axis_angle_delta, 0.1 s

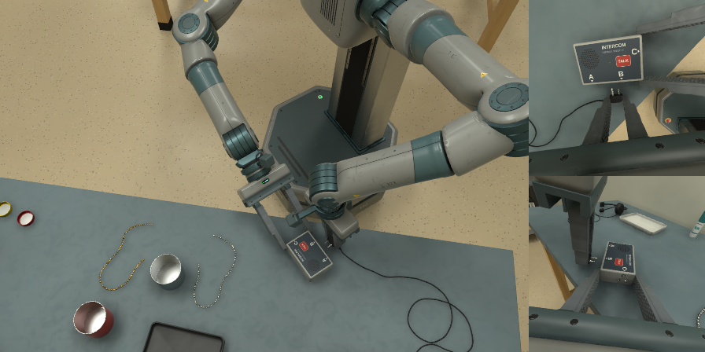R 505 472 22, -4 88 -47, 100 4 0, 65. L 427 526 27, -11 11 -99, 6 -99 -12, 23. Camera 751 792 1089, -22 -41 -88, -86 51 -2

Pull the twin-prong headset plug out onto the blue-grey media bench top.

right position: 0.0 0.0 0.0; rotation: 0.09 -0.98 -0.18 0.2; gripper: 5.4
left position: -0.4 1.8 -0.7; rotation: 0.27 -0.45 -0.85 2.1; gripper: 0.0
